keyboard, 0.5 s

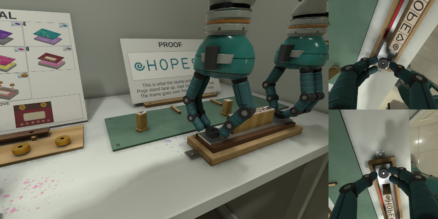R 268 135 340, 0 100 0, 29 0 -96, 24, tips 0 -21 146, 12 20 146, -12 20 146. L 88 136 258, -1 100 0, 73 0 -68, 24, tips 0 22 145, 12 -19 146, -12 -20 146. Base. Camera 990, 0 38 92, 100 0 0

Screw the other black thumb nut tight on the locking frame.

R> r4 q63 z3 thumb 0 -1 0 index 0 2 1 middle 0 1 1 L> a1 r4 w1 q63 z3 thumb 0 1 0 index 0 -1 0 middle 0 -1 0
